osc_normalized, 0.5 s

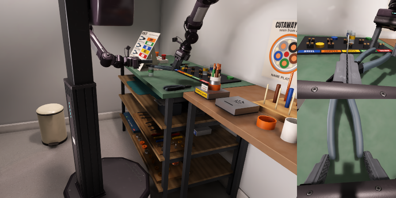R 467 -13 927, -18 38 -91, 91 42 0, 60. L 389 149 948, 92 -40 0, -40 -92 1, 1. Base. Camera -345 -975 1187, 51 79 -35, 84 -54 2

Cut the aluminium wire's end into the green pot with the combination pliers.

[0.000, 0.000, 0.000, 0.000, 0.000, 0.000, 0.02, 0.000, 0.000, 0.000, 0.000, 0.000, 0.000, 0.77, 0.000, 0.000, 0.000]
